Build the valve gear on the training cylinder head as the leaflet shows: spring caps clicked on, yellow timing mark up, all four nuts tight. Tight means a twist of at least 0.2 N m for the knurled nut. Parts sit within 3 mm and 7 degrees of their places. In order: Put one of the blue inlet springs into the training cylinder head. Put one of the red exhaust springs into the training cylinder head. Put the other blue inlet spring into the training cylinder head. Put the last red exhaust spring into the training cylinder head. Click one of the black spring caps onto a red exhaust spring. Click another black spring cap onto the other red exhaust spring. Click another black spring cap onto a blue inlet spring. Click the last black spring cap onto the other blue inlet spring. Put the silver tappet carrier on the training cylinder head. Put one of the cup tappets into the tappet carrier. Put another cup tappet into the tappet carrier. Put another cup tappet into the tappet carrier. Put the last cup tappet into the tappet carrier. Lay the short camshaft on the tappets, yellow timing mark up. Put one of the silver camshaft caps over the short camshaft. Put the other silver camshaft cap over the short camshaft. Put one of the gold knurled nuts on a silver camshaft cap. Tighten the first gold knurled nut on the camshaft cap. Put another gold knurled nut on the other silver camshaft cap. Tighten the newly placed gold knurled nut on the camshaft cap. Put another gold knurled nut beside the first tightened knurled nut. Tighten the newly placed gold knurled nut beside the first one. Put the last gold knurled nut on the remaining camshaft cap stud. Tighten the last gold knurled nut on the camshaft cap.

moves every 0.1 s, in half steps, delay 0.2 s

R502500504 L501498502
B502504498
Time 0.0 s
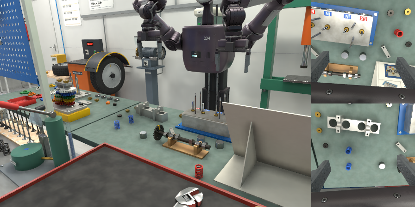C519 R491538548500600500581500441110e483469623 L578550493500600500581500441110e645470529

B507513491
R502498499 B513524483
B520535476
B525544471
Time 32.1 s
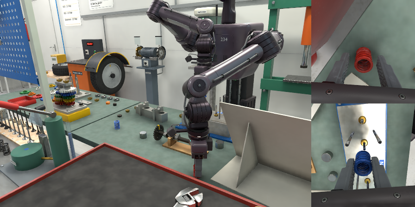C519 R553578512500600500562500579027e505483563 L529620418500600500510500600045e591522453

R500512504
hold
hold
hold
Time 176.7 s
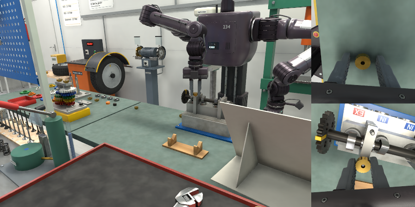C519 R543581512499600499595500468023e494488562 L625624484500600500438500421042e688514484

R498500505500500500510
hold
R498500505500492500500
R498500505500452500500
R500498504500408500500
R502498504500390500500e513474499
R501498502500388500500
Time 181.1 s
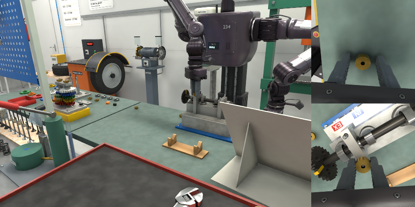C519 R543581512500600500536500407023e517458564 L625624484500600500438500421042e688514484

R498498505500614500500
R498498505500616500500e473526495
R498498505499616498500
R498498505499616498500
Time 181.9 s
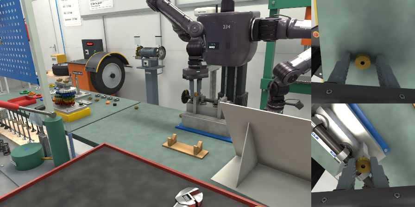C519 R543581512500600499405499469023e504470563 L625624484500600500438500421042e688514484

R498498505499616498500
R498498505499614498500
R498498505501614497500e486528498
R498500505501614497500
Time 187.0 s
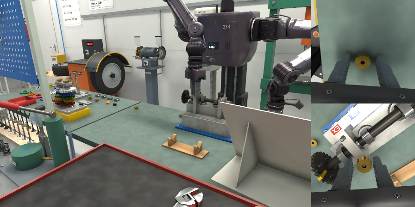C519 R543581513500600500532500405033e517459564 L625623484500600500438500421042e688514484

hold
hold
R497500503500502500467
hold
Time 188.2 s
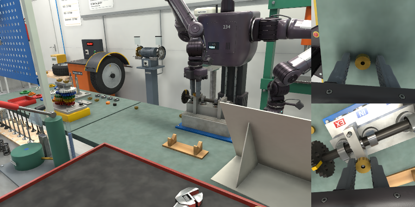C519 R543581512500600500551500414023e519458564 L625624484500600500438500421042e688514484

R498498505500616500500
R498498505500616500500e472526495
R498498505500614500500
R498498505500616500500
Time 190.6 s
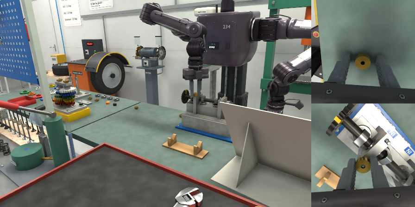C519 R543581512500600500600500508023e494486562 L625624484500600500438500421042e688514484

R498498505500524500500
hold
hold
R500498504
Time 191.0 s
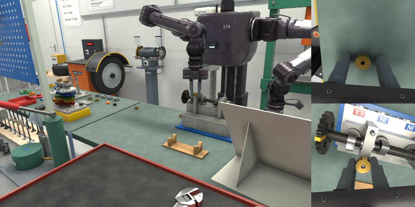C519 R543581512500600499595500468023e493488562 L625624484500600500438500421042e688514484

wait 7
R500498504500500500514
R500498504500500500510
R498498505
hold
R499498503500492500500
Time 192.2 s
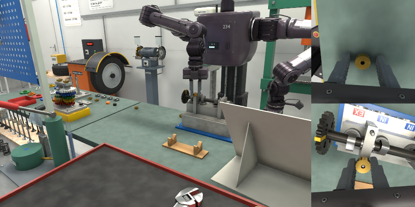C519 R543581512500600499595500468025e493488562 L625624484500600500438500421042e688514484

R499498503500452500500
R499498503500410500500
R501498502500390500500e511476500
R501498502500386500500
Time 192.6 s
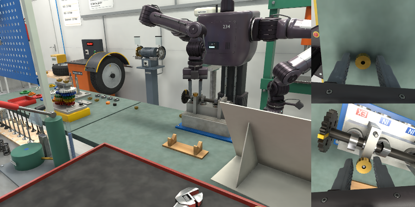C519 R543581513500600500597500475033e494488562 L625623484500600500438500421042e688514484

R500498504500386500500e515472500
R500500504498386501500
R499498503498386501500
R499498503500386500500e521474497
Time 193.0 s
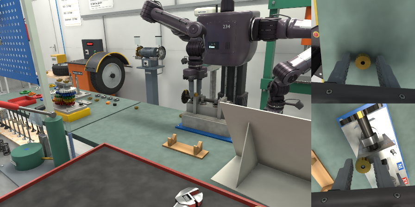C519 R543581513500600500577500563033e496482563 L625624484500600500438500421042e688514484

R499500503500388500500
R502498504498388501500e522472499
R500498504498386501500
R499498503500386500500
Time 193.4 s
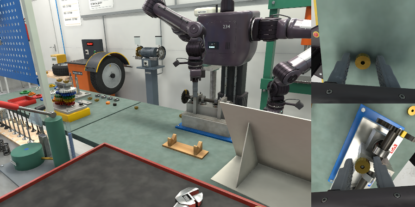C519 R543581513500600500502500600033e499476563 L625624484500600500438500421042e688514484

R499500503500386500500e526472499
R499498503498386501500
R500498504498386501500
R502498504500388500500e528476498
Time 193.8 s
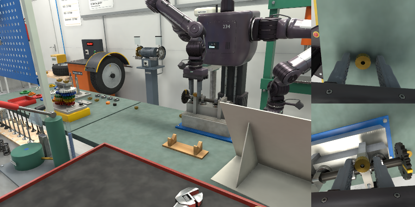C519 R543581513500600500424500565033e504470563 L625624484500600500438500421042e688514484

R499498503500388500500
R499498503498386501500
R499500503498386501500e535476500
R499500503500386500500
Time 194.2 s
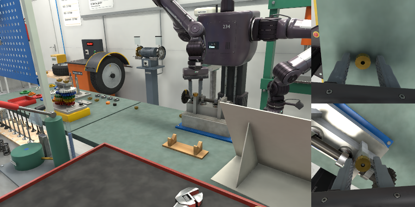C519 R543581513500600500400500496033e510464563 L625623484500600500438500421042e688514484

R500498504500386500500e521488497
R500498504500386500500e513494499
R499500503500386500500e504500498
R499498503500388500500e503502497
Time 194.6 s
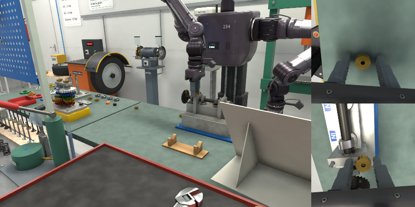C519 R543581513500600500448500414033e516459564 L625623484500600500438500421042e688514484

R499498503498388501500e503500497
R499500503498394501500
R502500504500434500500
R502498504500478500500
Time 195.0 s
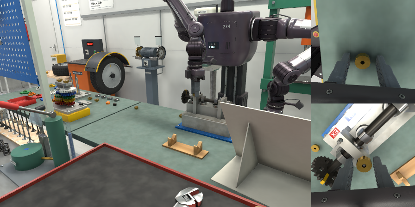C519 R543581513500600500531500405033e517459564 L625623484500600500438500421042e688514484

R499498503
R497498503500500500500
hold
R499498503500500500467
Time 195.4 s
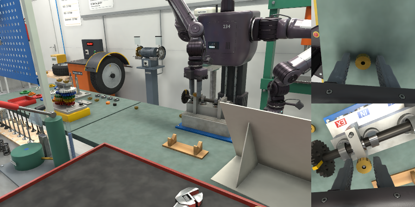C519 R543581513500600499558500418033e519457564 L625624484500600500438500421042e688514484

hold
hold
hold
hold
hold
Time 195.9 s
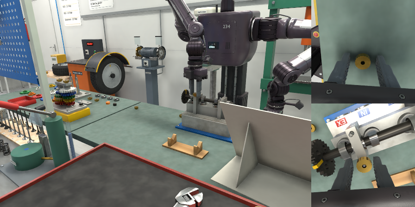C519 R543581513500600500558500419033e519457564 L625624484500600500438500421042e688514484

R498500505500508500500
R498500505500548500500
R498500505500590500500
R498500505500608500500
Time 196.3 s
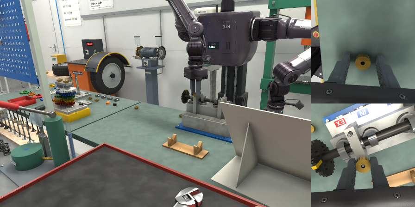C519 R543581512500600499556499417023e519457564 L625624484500600500438500421042e688514484

R498500505502612499500
R498500505502612499500
R498500505500612500500e474526496
R498500505499612498500
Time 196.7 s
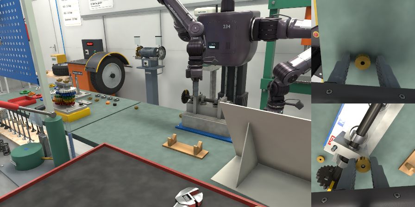C519 R543581512500600500485499401023e512462564 L625624484500600500438500421042e688514484

R498500505499612498500
R499500507500612500500e476526495
R499500507502612499500
R499500507501612497500
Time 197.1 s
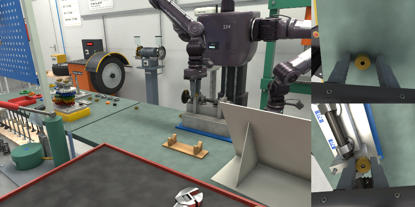C519 R543581512500600499422499437023e505468564 L625624484500600500438500421042e688514484

R499500507499612498500e480528496
R499500507501612497500
R499500507501612497500
R499500507502612499500
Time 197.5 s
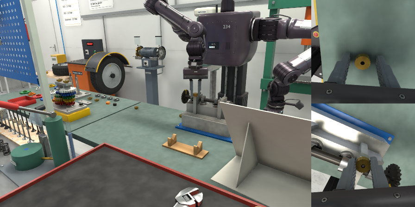C519 R543581512500600499404500527023e501474563 L625624484500600500438500421042e688514484

R499500507501612497500e488526497
R499500507501614497500
R499500507500614500500
R498500505500614500500
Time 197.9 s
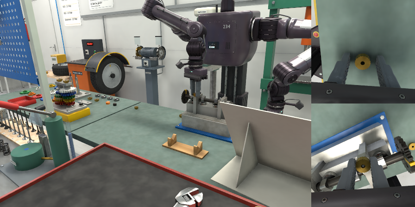C519 R543581512500600499456501590023e497480563 L625624484500600500438500421042e688514484

R498500505502616499500e491524495
R498500505501616497500e501504497
R500500504500614500500e503500497
R502498504500612500500e500508496
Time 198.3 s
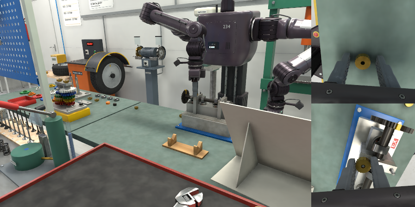C519 R543581512500600499528501596024e494486563 L625624484500600500438500421042e688514484

R501498502499604498500e504498498
R501498502499564498500
R499498503500526500500
hold
